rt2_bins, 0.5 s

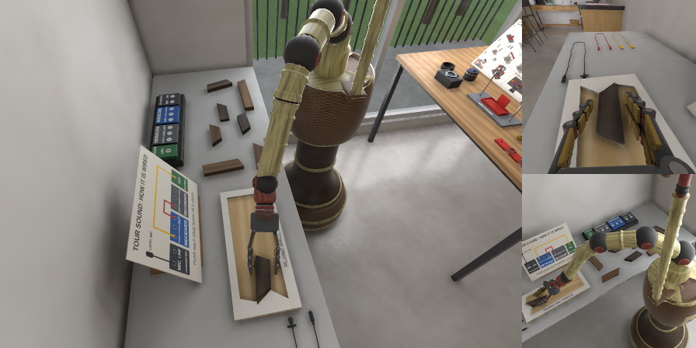R 461 786 55, 16 83 -54, 99 -14 6, 64. Base. Camera 528 1132 960, -11 -63 -77, -99 16 0

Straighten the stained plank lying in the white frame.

0 128 128 123 128 128 128 179 128 128 128
